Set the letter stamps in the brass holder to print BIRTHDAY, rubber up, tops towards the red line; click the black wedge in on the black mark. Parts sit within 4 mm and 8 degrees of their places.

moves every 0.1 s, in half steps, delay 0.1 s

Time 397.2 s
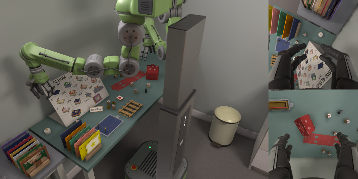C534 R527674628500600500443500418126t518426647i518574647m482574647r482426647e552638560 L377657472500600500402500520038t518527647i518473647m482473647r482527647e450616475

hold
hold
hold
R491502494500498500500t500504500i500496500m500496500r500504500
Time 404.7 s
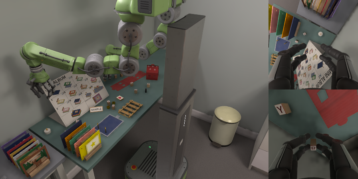C534 R440718613480598495521500402012t518486646i518514647m482516647r482484647e519644578 L376657473500600500402500520038t518527647i518473647m482473647r482527647e451616476

R503526501500500500500m500496499r500504499
R503524498
R504518500
R503510501m500496499
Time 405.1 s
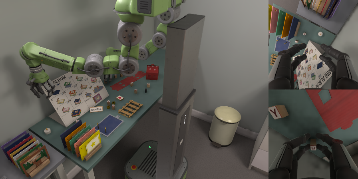C534 R440724613480598495521500402012t518486646i518514647m482516647r482485647e519645578 L376657473500600500402500520038t518527647i518473647m482473647r482527647e451616476

R503504501r500504499
hold
hold
Rt500497500i500503500m500498499r500501499
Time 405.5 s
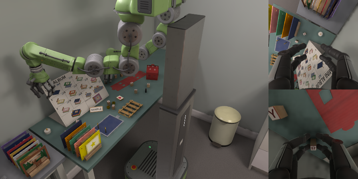C534 R441724613480598496521500402013t518485646i518514647m482515647r482485647e519645579 L376657473500600500402500520038t518527647i518473647m482473647r482527647e451616476

Rt500493500i500507500m500503499r500497499
Rt500494500m500504499r500496499
Rm500504499r500496499
Rm500503500r500497500
Rm500502501
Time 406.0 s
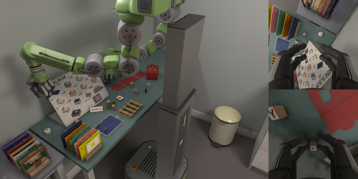C534 R441724613480598496521500402026t518479646i518521647m482520646r482480646e519645579 L376657473500600500402500520038t518527647i518473647m482473647r482527647e451616476

Rr500499501
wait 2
R503494501t500494500i500506500m500506500r500494500
R503486501m500507500r500493500
R503472501t500495500
R502460499500504500500i500503500
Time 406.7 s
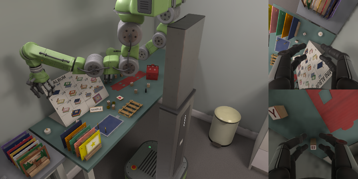C534 R441722613480598495521500402036t518474646i518526647m482526647r482474647e519645578 L376657473500600500402500520038t518527647i518473647m482473647r482527647e451616476

R501464497501526497500r500499500
R500474496500550493500
R497482492499568491500
R495488492498576489500
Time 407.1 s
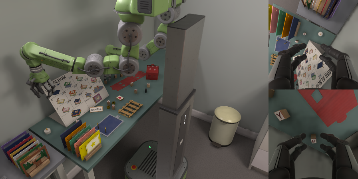C534 R440716613482598501495500400039t518473646i518528647m482528647r482472647e519643576 L376657473500600500402500520038t518527647i518473647m482473647r482527647e451616476

R495492492496578490500
R494492494495580492500e469486503
R496496493494580490500e468484506 L503498501
R495494492492580491500
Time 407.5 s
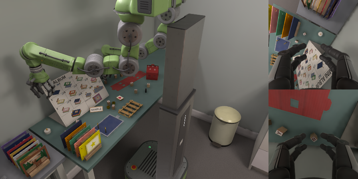C534 R439714611492599506441500420039t518473646i518528647m482528647r482472647e513640576 L376657473500600500402500520038t518527647i518473647m482473647r482527647e451616476

R495496492491576494500
R496496493492572495500
R497498492493560497500
R497498492494544499500
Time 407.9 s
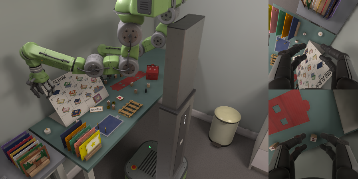C534 R437714609499600503407500462039t518473646i518528647m482528647r482472647e508636578 L376657473500600500402500520038t518527647i518473647m482473647r482527647e451616476

R500498496496526500500
R501496497498512501500
hold
R502500499
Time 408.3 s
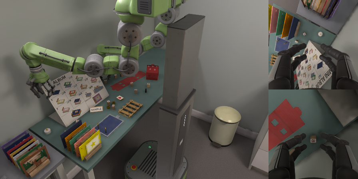C534 R437714608500600500402500479039t518473646i518528647m482528647r482472647e507635578 L376657473500600500402500520038t518527647i518473647m482473647r482527647e451616476

hold
hold
R503498501
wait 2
R504506500i500499500m500498500r500502500
R506516499t500504499i500493498m500492498r500507498
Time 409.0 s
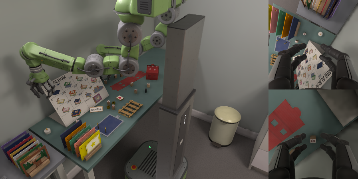C534 R437714608500600500402500479039t518473646i518528647m482527647r482473647e507635578 L376657473500600500402500520038t518527647i518473647m482473647r482527647e451616476

R505526497499500498500t500502500i500498500m500497500r500503500
R503532498t500503500i500496499m500496499r500504499
R503530501t500507498i500490497m500490497r500510497
R503524501t500501500i500498500m500498500r500502500
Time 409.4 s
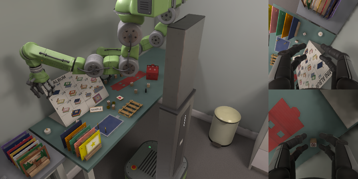C534 R437721608501600500402501479028t518477646i518521645m482521645r482479645e505636579 L376657473500600500402500520038t518527647i518473647m482473647r482527647e451616476

R503514501i500502501m500503501r500497501
R503508498r500494502
Rm500504501
Ri500502501
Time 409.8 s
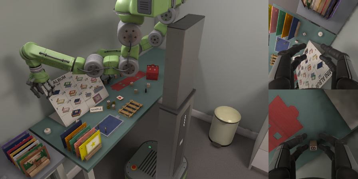C534 R437723608501600500402500479030t518477646i518523646m482523646r482477646e504636579 L376657473500600500402500520038t518527647i518473647m482473647r482527647e451616476

R503498501t500502500i500498500m500498500r500502500
Rt500504500i500496500m500495500r500505500
Ri500495500
Rt500504500i500496500m500495500r500505500
Rt500501500i500499500m500498500r500502500
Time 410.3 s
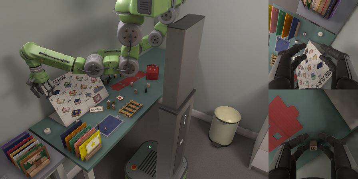C534 R437723608500600500402500479021t518481646i518519646m482518647r482482646e504636579 L376657473500600500402500520038t518527647i518473647m482473647r482527647e451616476

Rt500505499i500492498m500492498r500508498
Rt500509497i500486495m500485495r500515495
Rt500512496i500482493m500481492r500519492
Rt500509496
Rt500493503i500510504m500500501r500500501
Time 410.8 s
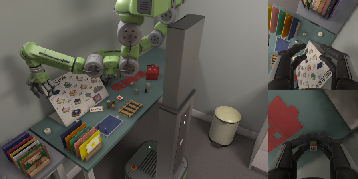C534 R437723608500600500402500479000t518491643i518505641m482516646r482484646e505636579 L376657473500600500402500520038t518527647i518473647m482473647r482527647e451616476

Rt500492504m500501501
hold
Ri500505502
R503498501
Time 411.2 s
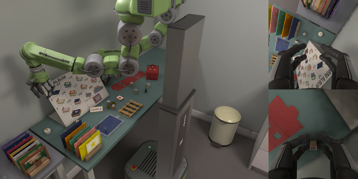C534 R437723608500600500402500479016t518484647i518516646m482518647r482482647e505636579 L376657473500600500402500520038t518527647i518473647m482473647r482527647e451616476

R503494501m500498499r500502499
R503486501
R503472501
R506458501
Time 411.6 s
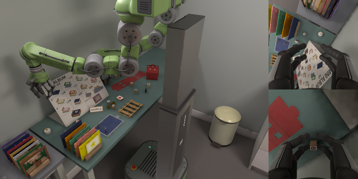C534 R437720608500600500402500479017t518484647i518517647m482518647r482482647e505636579 L376657473500600500402500520038t518527647i518473647m482473647r482527647e451616476

R512446504500504500500r500502499
R523440514500506500500m500497499
R556460541500508500500r500503499
R590486564498510501500
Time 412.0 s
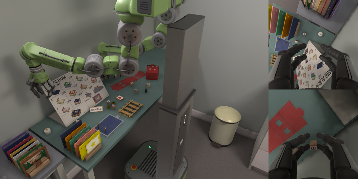C534 R442709612500600500402500483017t518484647i518517647m482518647r482482647e512636578 L376657472500600500402500520038t518527647i518473647m482473647r482527647e451616476

R606500576497514499500m500497499e564526512
R609502576499516498500
R608504574501516497500
R608502574502518499500m500496499r500504499
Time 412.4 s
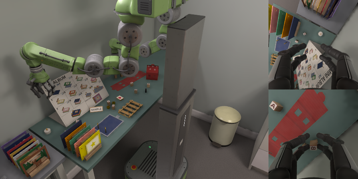C534 R465710628500600499400500494017t518484647i518517647m482518647r482482647e526641580 L376657473500600500402500520038t518527647i518473647m482473647r482527647e450616476

R608502572502520499500
R610502571502520499500
R606500573502520499500
R608500574499520498500
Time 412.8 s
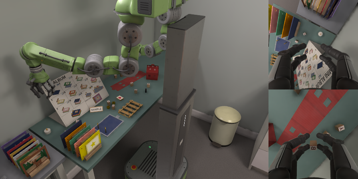C534 R488710644499600500400499508017t518484647i518517647m482517647r482482647e535643582 L376657473500600500402500520038t518527647i518473647m482473647r482527647e450616476

R609502573499520498500m500496499r500504499
R612502570502520499500
R614502559502522499500
R618500549502522499500r500505499
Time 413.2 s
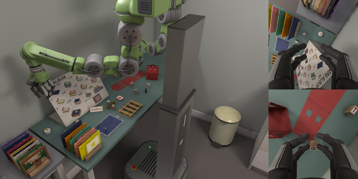C534 R512711658499600499403499524017t518484647i518517647m482517647r482482647e541642588 L376657473500600500402500520038t518527647i518473647m482473647r482527647e450616476

R623500534501520497500m500495499
R628502524501520497500
R629502514502520499500
R629502507502520499500r500505498
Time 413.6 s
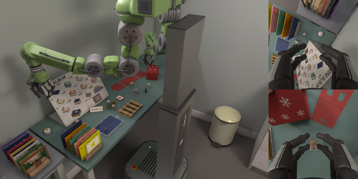C534 R539711664499600499408499538017t518484647i518517647m482517647r482483647e549643588 L376657473500600500402500520038t518527647i518473647m482473647r482527647e450616476

R629502507501518497500
R629502507501516497500
R628502510502516499500
R628502510500516500500
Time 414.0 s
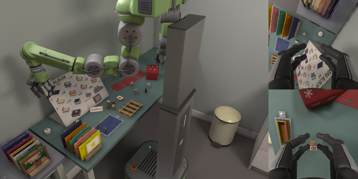C534 R566712666499600500413499550017t518484647i518517647m482517647r482483647e557643590 L376657473500600500402500520038t518527647i518473647m482473647r482527647e450616476

R626500509499512498500m500494498
R617500507501510497500
R595500505
R570500503
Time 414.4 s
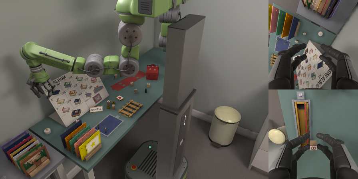C534 R591712668499600500417499556017t518484647i518517647m482517647r482483647e566640596 L377657473500600500402500520038t518527647i518473647m482473647r482527647e450616476

R542498502m500494498
R519498500
R506498499
Rr500506498
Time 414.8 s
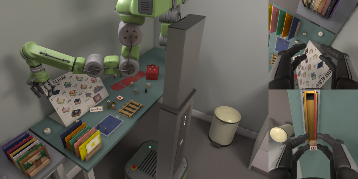C534 R597712668500600500417500556017t518484647i518517647m482517647r482483647e569639598 L376657473500600500402500520038t518527647i518473647m482473647r482527647e450616476

hold
R502500499500502500500
hold
hold
hold
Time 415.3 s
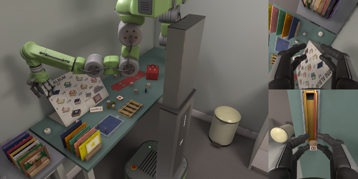C534 R597712668500600500418500557017t518484647i518517647m482517647r482483647e569639598 L377657473500600500402500520038t518527647i518473647m482473647r482527647e450616476

Rm500494497
R501498497
R500498496
Rm500494498
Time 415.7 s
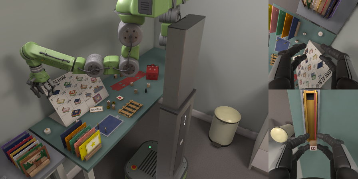C534 R597712668500600500418500557017t518484647i518517647m482517646r482483647e569640597 L376657473500600500402500520038t518527647i518473647m482473647r482527647e450616476

hold
Rr500507498
Rm500494499
hold
R501500494499500498500
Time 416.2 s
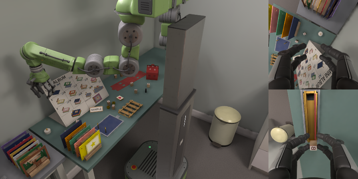C534 R597712668500600500418500557017t518484647i518517647m482517647r482483647e569640597 L376657473500600500402500520038t518527647i518473647m482473647r482527647e450616476

R503502493500500496500m500493498
R505504492500500496500
R505508492500500496500
R504512495500500496500
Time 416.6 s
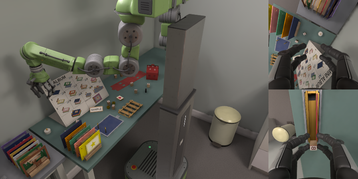C534 R597713667503600499418503557017t518484647i518517647m482517647r482483647e568640596 L376657473500600500402500520038t518527647i518473647m482473647r482527647e450616476

R502516496
R502520499
R503522501
R503522501
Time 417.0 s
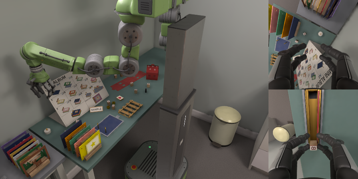C534 R598718667504600499418504557017t518484647i518517647m482517647r482483647e568641597 L376657473500600500402500520038t518527647i518473647m482473647r482527647e450616476

R503518501m500492498
R502516499
R502510499
R499506498
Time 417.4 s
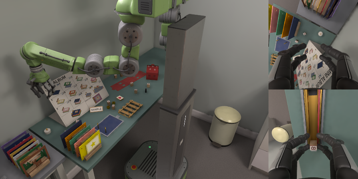C534 R598721667504600499418504557017t518484647i518517647m482517647r482483647e568641598 L376657473500600500402500520038t518527647i518473647m482473647r482527647e450616476

R499504498
hold
hold
hold
R502500499
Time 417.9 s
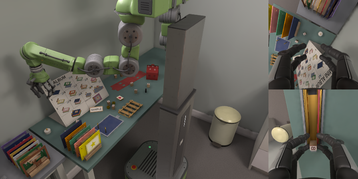C534 R598722667504600499418504557017t518484647i518517647m482517647r482483647e568642598 L376657473500600500402500520038t518527647i518473647m482473647r482527647e450616476

Rm500493497
hold
Rt500496500i500503500m500497498r500504498
Rt500494500i500506500m500501498r500500498
Rm500502499r500499498
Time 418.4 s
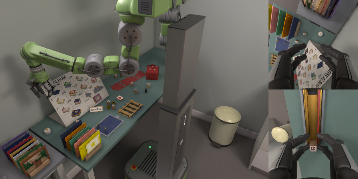C534 R598722667504600499418504557020t518481647i518518647m482517646r482482647e568642598 L376657473500600500402500520038t518527647i518473647m482473647r482527647e450616476

Rt500497500m500502499r500498499
Rm500502500
Rm500503501r500497501
Rm500504501r500497501
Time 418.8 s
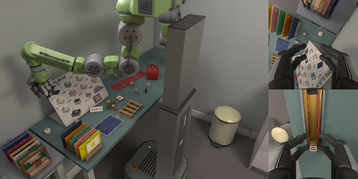C534 R598722667504600499418504557029t518477647i518523647m482520645r482480645e568642598 L376657473500600500402500520038t518527647i518473647m482473647r482527647e450616476

Rm500503501r500497501
hold
hold
R502494499t500496500i500504500m500504501r500496501 L512508509500502500500
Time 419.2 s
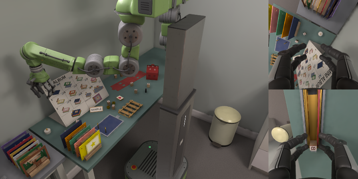C534 R598722667504600499418504557029t518477647i518523647m482523646r482478646e568642598 L376657473500600500402500520038t518527647i518473647m482473647r482527647e450616476

R502486499t500495500i500505500m500505501r500495501 L528520523500506500500
R501474497m500504500r500496500 L551540544500514500500
R500464496500502500500 L570554560500522500500
R491462489500518500500 L581562570500528500500
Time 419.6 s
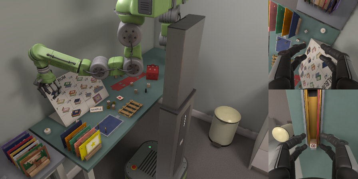C534 R598717667504600499418504557039t518472647i518527647m482527647r482473647e568641597 L386665482500600500405500530038t518527647i518473647m482473647r482527647e461624479

R479464482501536502500r500499500 L583564573502532499500
R470474474501554502500 L584568575502534499500
R464482468501568502500 L583570573502536499500
R463488467502576503500 L583568573501538497500
